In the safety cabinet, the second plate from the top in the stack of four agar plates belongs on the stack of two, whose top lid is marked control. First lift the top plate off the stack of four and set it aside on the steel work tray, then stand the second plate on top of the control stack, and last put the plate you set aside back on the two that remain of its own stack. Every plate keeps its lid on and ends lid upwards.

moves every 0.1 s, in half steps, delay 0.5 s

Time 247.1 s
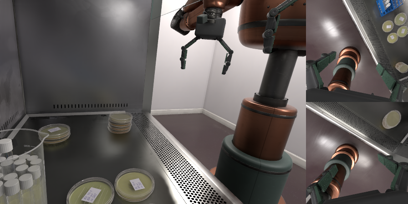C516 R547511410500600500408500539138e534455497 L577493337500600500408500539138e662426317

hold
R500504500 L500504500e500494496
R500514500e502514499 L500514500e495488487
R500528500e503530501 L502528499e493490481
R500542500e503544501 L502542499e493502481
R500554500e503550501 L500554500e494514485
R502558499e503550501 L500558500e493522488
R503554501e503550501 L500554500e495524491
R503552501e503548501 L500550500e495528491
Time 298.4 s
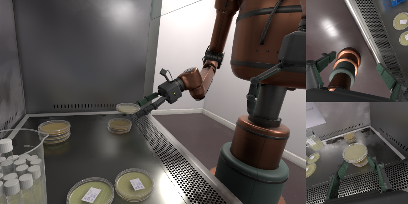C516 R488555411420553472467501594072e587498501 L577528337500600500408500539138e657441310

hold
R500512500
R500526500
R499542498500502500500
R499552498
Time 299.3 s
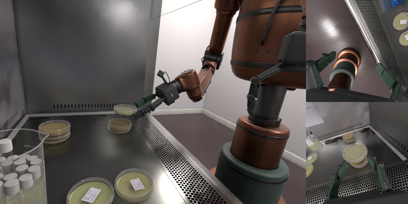C516 R487558412420553472467500594072e586498500 L577528337500600500408500539138e657441310

R501510502
hold
R500500500
hold
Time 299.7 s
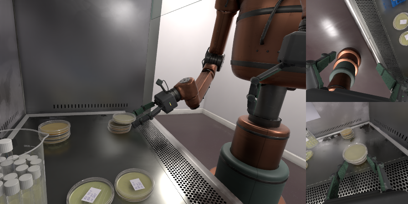C516 R486567411420553473468500595072e587500496 L577528337500600500408500539138e657441310

hold
R500500500500500500513
hold
hold
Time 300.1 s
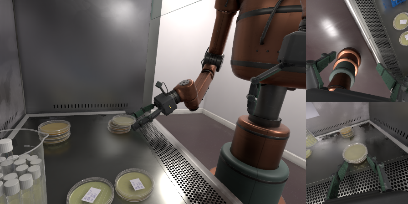C516 R486569411420553473468500595072e586501495 L577528337500600500408500539138e657441310

hold
hold
hold
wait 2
R502494499
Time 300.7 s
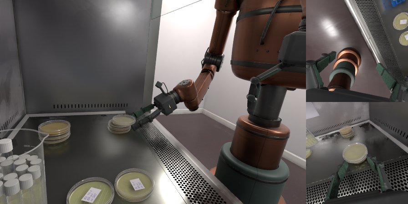C516 R486569411420553473468500595073e586501495 L577528337500600500408500539138e657441310

R503484501
R497480499
R486486496498500501500
R477492493
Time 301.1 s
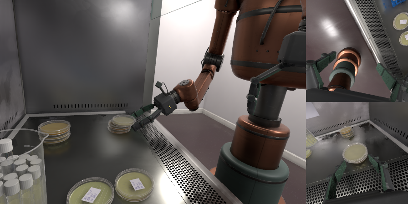C516 R486569411420553473468500595085e586501495 L577528337500600500408500539138e657441310

R474498492
R482498492
R491500496
R504496502
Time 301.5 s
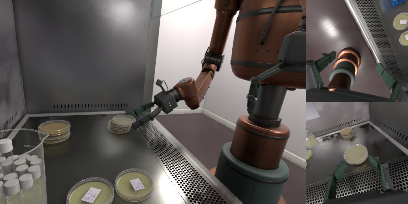C516 R486566411420553473468500595085e586500496 L577528337500600500408500539138e657441310

R516488507
R527470510
R528446509
R523438507e513480530
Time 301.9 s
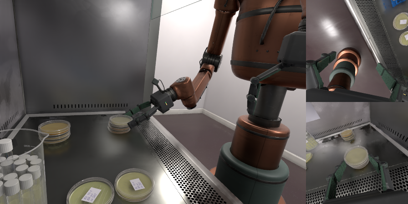C516 R482566410420553472468500595085e583501495 L577528337500600500408500539138e657441310

R515446505
R506466503
R503484501
hold
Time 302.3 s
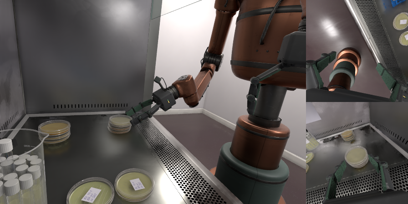C516 R486561411420553472468500595085e586500498 L577528337500600500408500539138e657441310

hold
hold
R515490505500500500540
R529480511500500500540
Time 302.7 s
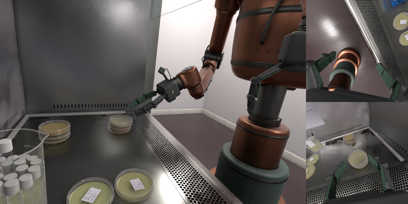C516 R487553412420553472468500595085e587497501 L577528337500600500408500539138e657441310

R555462519500500500540
R570450524500500500540
R579444528500500500540e565456539
R575446528500500500533e561454536
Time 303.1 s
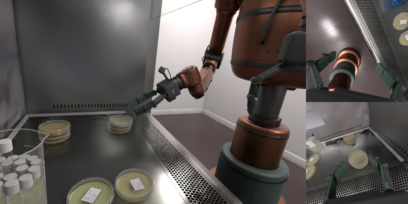C516 R488553412420553472468500595085e587497501 L577528337500600500408500539138e657441310

R561458520e551460528
R541470515
R522484506
R508494502
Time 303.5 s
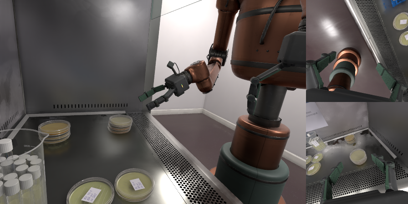C516 R498546415420553473468500595110e595493505 L577528337500600500408500539138e657441310

hold
hold
hold
hold
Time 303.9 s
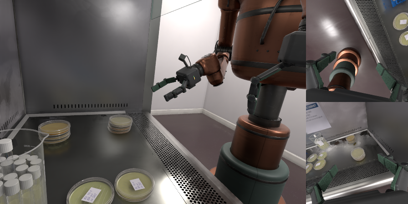C516 R509538419420553472468500595138e605485511 L577528337500600500408500539138e657441310

hold
hold
hold
hold
hold
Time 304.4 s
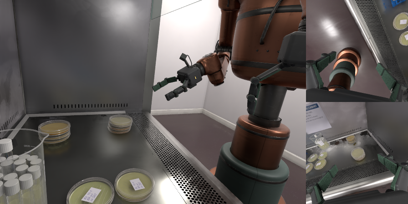C516 R509538419420553472468500595138e605485511 L577528337500600500408500539138e657441310

hold
hold
hold
hold
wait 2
